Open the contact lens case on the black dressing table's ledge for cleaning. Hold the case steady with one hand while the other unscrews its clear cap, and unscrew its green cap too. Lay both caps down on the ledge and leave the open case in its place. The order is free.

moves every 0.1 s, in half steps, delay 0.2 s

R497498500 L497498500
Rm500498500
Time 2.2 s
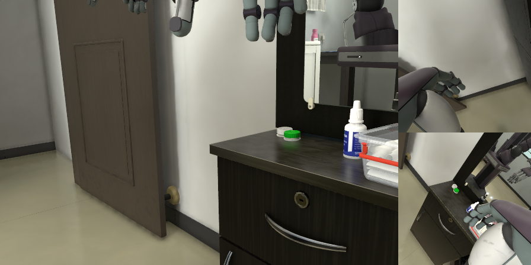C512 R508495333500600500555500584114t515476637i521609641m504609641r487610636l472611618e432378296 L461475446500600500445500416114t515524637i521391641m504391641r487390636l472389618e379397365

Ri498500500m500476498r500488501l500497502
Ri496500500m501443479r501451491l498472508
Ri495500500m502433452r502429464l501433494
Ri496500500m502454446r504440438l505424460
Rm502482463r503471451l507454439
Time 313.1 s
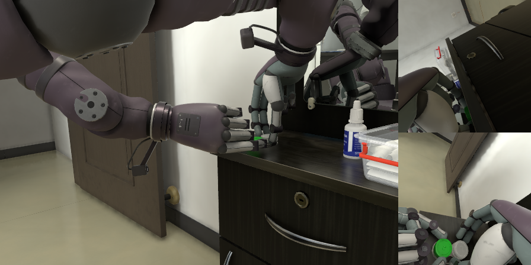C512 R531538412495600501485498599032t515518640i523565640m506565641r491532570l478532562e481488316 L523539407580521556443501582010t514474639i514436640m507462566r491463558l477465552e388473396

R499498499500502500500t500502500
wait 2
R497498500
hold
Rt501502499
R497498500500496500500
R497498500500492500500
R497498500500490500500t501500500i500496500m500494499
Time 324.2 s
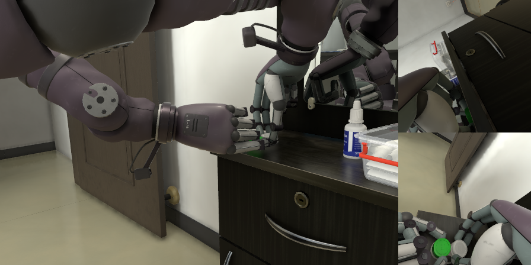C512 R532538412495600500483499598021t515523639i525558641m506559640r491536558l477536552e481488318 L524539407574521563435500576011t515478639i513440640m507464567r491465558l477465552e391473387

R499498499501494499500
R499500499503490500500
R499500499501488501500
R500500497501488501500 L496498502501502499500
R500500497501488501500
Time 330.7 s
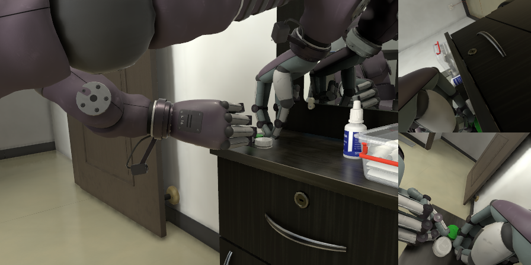C512 R534535411494600500453497588000t514539640i523547640m506549640r491534564l478533557e479491336 L523537407576522561437501578000t507456636i517462635m507464572r491466563l478466556e389470390

R504482493500512500500t501482500i502517500m500515500r500499505l500499505 L490466499480484519500i499475506m500500503r500501505l500501505
R502490491500518500500t501479500i500518500m500517500r500499506l500499505 L487470499477482522500i500490501m500500502
R501492493501524499500t500485500 L487468502473482524500m500502503
R498494493500528500500m500505500 L486470504467480524500t501501500
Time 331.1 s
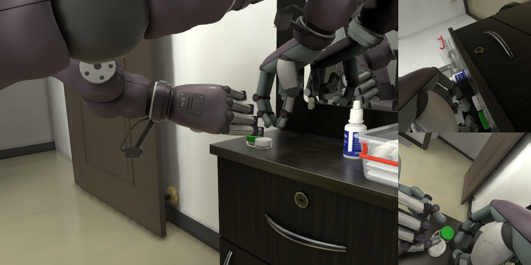C512 R536531410494600500458497591024t515523640i525562640m506563640r491533568l478532561e478489336 L521533408569535564431502572016t514480639i516436641m507464577r491468570l478468563e388464383

R498494493500534500500 L483470506464480524500t501500500
R498496493500538500500 L483468506464478524500i499501500
R497494494501542499500 L481470509462476525500
R495496493501544499500e501472428 L479472511462476525500
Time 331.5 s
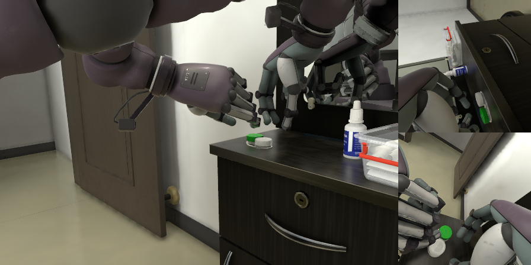C512 R536531410494600501474498597036t515516639i524567640m506567640r491533570l478532562e480487324 L518530409555555562423505564016t515481639i516435641m507465579r491468570l478468563e388462370

R494496495500548500500e494466435 L477476517459476522500
R494496495501550501500e490462440 L474480520457476523500
R494496495501554501500e483452447 L473484524454476521500
R493498493503556500500e478442453 L472486525454476521500
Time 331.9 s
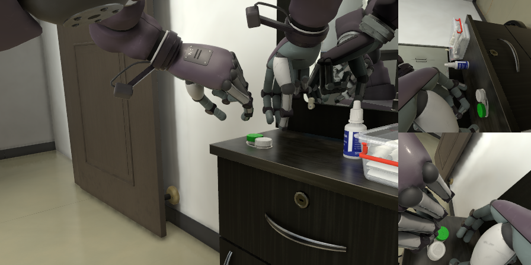C512 R536531409495600502496498600036t515516639i524567640m506568640r491533570l478532562e480483315 L515528410541572555416508553015t515481639i515436641m507465579r491468570l478468563e390463363

R493498493500560500500e470432465 L469490528454476518500
R491498495500562500500e464426478 L466492531453476516500
R490498496500564500500 L463494534453478514500
R487498496501564499500 L462496536452480511500
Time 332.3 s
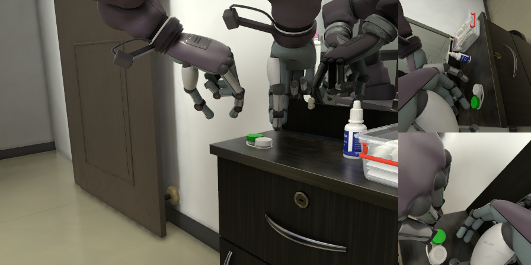C512 R535531408496600504532498595036t515516639i524567640m506568640r491533570l478532562e475470306 L509527414524590536408510537015t515481639i515436641m507465579r491468570l478468563e391466368

R487498496501566499500 L459498536455480508500
R487498494501568499500 L461500534458482508500
R487498494501568501500 L462502533462484506500
R486498495501568501500e462452530 L467504530465486503500
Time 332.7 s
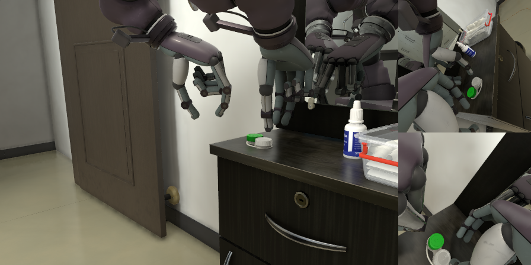C512 R533531408498600505564497577036t515516639i524567640m506568640r491533570l478532562e467457309 L502527419516598515404512524015t515481639i515436641m507465579r491468570l478468563e390466377

R484498497503568500500e472468528 L476502521472488501500
R484498497501566499500 L484502512
R483498498501564499500
R484500499500560500500
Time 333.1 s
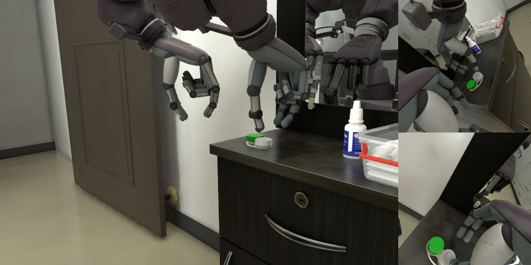C512 R531531407499600506585498552036t515516639i524567640m506568640r491533570l478532562e462451312 L498528422514599500402514515015t515481639i515436641m507465579r491468570l478468563e388465383

R486500498500556500500
R487500499500552500500
R489500498500540500500 L497496500500500500500
hold
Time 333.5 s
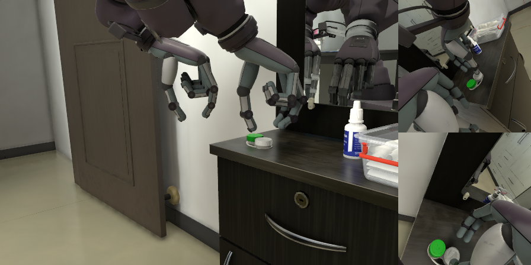C512 R529532407501600507598498518036t515516639i524567640m506568640r491533570l478532562e459448318 L498528422514599498402514514015t515481639i515436641m507465579r491468570l478468563e388465384

R496498499500512500500
L499498499
hold
hold
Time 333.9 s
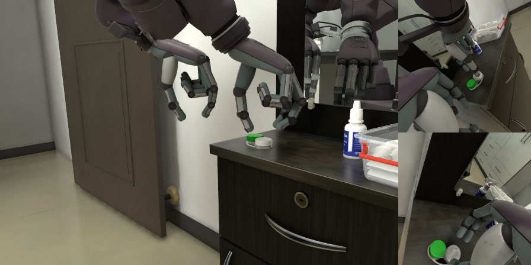C512 R529532407502600507600498507036t515516639i524567640m506568640r491533570l478532562e459449319 L498528422514599498402514514015t515481639i515436641m507465579r491468570l478468563e388465384

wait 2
Lt505497501i500494501m500500502
Lt534480498i501473502m499502519r500501508l500500501
Lt556456484i504442495m497466557r498491542l499502517
Lt555434464i509419474m496401557r494440567l490474550
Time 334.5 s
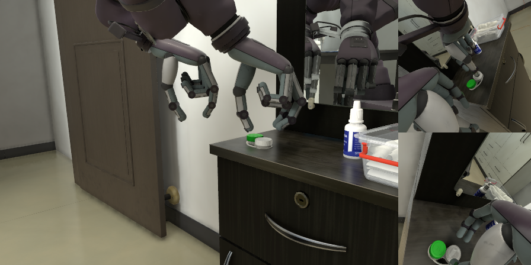C512 R529532407502600506600498507036t515516639i524567640m506568640r491533570l478532562e459449320 L498528422514599498402514514015t518479640i515432641m507466581r491468570l478468563e388466384

Lt522426450i511437470m499374520r491384541l482419547
Lt493441456m501404484r491383497l479399515
Lt483467476i504489489r497429472l489428488
Lt491492495i501497497m500492494
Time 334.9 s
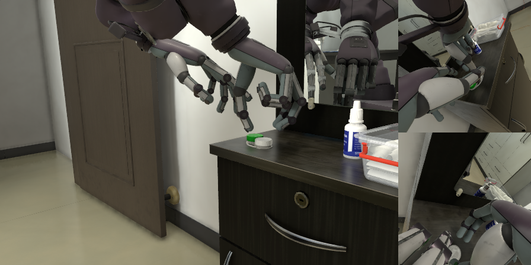C512 R529532407502600506600498507036t515516639i524567640m506568640r491533570l478532562e459449320 L498528422514599498402514514033t576394590i526346615m504346631r482363631l460396618e388466384

Lt497505508i502507507m500525514r502507506l501499499
Lt492513516i502524520m500595516r505568527l503525513
Lt481519519i503531523m501628468r508621496l513579507
Lt472521515i502524516m501596426r508612443l520595466
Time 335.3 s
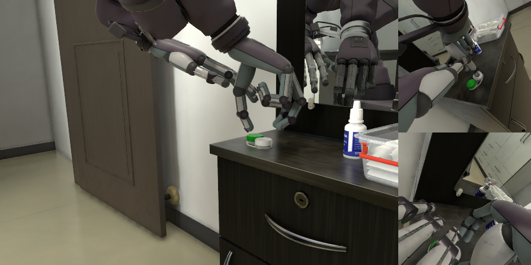C512 R529532407502600506600498507036t515516639i524567640m506568640r491533570l478532562e459449320 L498528422514599498402514514012t564389592i528352621m504373642r483361629l458377608e388466384

Lt477512506r502560426l517567443
Lt488505501i500509505r501511451
Lt497503500i499508504m500499493r501500487l502500478
Lt500504501i499506503m500500498r500499494l501498491
